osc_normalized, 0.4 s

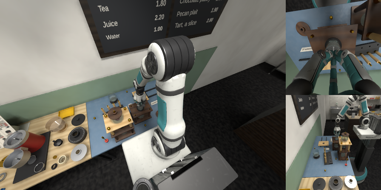R 439 -20 257, 0 0 -100, 88 48 0, 7, tips 0 -9 147, 10 -3 147, 7 10 147, -7 10 147, -11 -3 146. Base. Head -25 52. Camera 10 155 972, 56 -26 -79, -42 -91 0

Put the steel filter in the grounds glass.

[0.004, -0.006, -0.067, 0.000, 0.000, 0.000, 1.00, 0.000, 0.000, 0.000, 0.007, 0.006, 0.006, -0.006, 0.001, -0.004, 0.000, 0.000, 0.000, 0.000, 0.008, 0.006, 0.000, 0.000, 0.000, 0.000, 0.000]
